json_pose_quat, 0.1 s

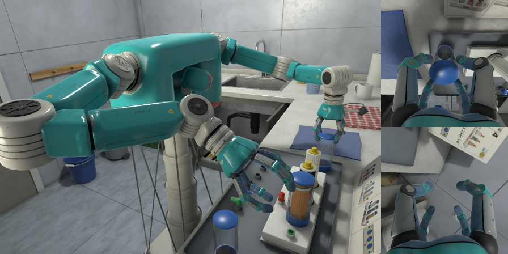R 506 -326 260, 82 2 -57, 54 -33 77, 62, tips 0 -38 123, 38 0 123, 0 38 123, -38 0 123. L 531 206 141, 1 1 -100, 73 -68 0, 61, tips 0 37 123, 37 0 123, 0 -37 123, -37 0 123. Base. Camera 603 -714 566, -54 74 -40, 82 56 -7
{"right": {"position": [0.506, -0.326, 0.260], "rotation": [0.260, 0.720, 0.516, 0.386], "gripper": 0.062, "thumb": [0.000, -0.038, 0.123], "index": [0.038, 0.000, 0.123], "middle": [0.000, 0.038, 0.123], "ring": [-0.038, 0.000, 0.123]}, "left": {"position": [0.531, 0.206, 0.141], "rotation": [0.003, -0.917, -0.400, -0.008], "gripper": 0.061, "thumb": [0.000, 0.037, 0.123], "index": [0.037, 0.000, 0.123], "middle": [0.000, -0.037, 0.123], "ring": [-0.037, 0.000, 0.123]}, "base": [0.000, 0.000, 0.000]}

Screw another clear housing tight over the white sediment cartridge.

{"right": {"rotation": [0.259, 0.720, 0.515, 0.386], "thumb": [0.000, -0.037, 0.123], "middle": [0.000, 0.037, 0.124], "ring": [-0.037, 0.000, 0.123]}, "left": {"position": [0.530, 0.207, 0.140], "gripper": 0.052, "thumb": [0.000, 0.032, 0.123], "index": [0.032, 0.000, 0.123], "middle": [0.000, -0.032, 0.123], "ring": [-0.032, 0.000, 0.123]}}
